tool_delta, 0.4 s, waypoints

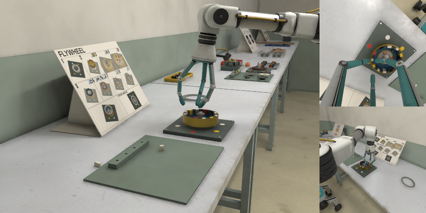R 126 287 1095, -14 99 -2, -33 -7 -94, 39, tips 0 -16 200, 13 8 200, -40 24 199. Base. Camera 356, 0 26 96, 100 0 0

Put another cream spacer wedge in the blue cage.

R481657503499500502501t500500500i499499500m500500500
